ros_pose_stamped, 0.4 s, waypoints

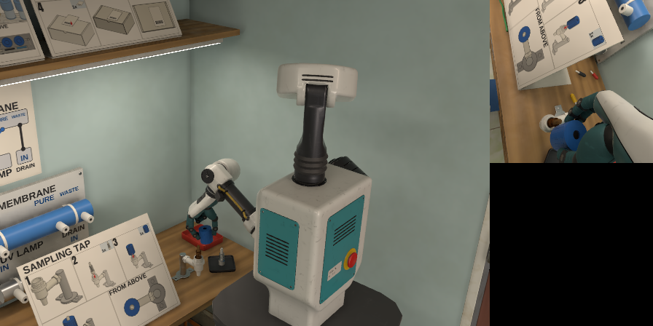R 517 -260 969, -14 -17 -98, 75 63 -22, 34, tips 14 22 124, 23 72 125, 6 72 126, -10 43 56, -22 42 51. Base. Camera -558 873 1902, 58 -71 -40, -77 -64 3
pose: {position: {x: 0.5166, y: -0.2601, z: 0.9686}, orientation: {x: -0.419, y: -0.901, z: 0.108, w: 0.028}}
gripper: {position: 0.0345}
thumb: {thumb_x: 0.0142, thumb_y: 0.0224, thumb_z: 0.1242}
index: {index_x: 0.0233, index_y: 0.0717, index_z: 0.1252}
middle: {middle_x: 0.0063, middle_y: 0.0721, middle_z: 0.1256}
ring: {ring_x: -0.0103, ring_y: 0.0432, ring_z: 0.0561}
little: {little_x: -0.0220, little_y: 0.0417, little_z: 0.0512}
base: {forward: 0.0000, left: 0.0000, turn_left: 0.000}

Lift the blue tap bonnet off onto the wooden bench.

pose: {position: {x: 0.5036, y: -0.2832, z: 0.9610}, orientation: {x: -0.720, y: -0.690, z: 0.065, w: 0.041}}
gripper: {position: 0.0193}
thumb: {thumb_x: 0.0152, thumb_y: 0.0373, thumb_z: 0.1210}
index: {index_x: 0.0223, index_y: 0.0642, index_z: 0.1237}
middle: {middle_x: 0.0063, middle_y: 0.0641, middle_z: 0.1226}
ring: {ring_x: -0.0107, ring_y: 0.0428, ring_z: 0.0556}
little: {little_x: -0.0212, little_y: 0.0408, little_z: 0.0520}
base: {forward: 0.0001, left: 0.0001, turn_left: 0.000}
